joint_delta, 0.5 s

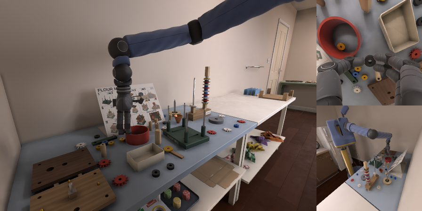R joints 59 74 -75 98 -76 -11 28, 632 -621 96, 1 0 -100, 11 99 0, 20, tips 0 -23 158, 15 20 160, -15 21 160. Torso joints 797. Base. Camera 608 9 376, -19 -95 -25, -98 20 -1

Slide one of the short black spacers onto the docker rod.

R487641531591493553607485t500503499i500498499m500497499 B500500500
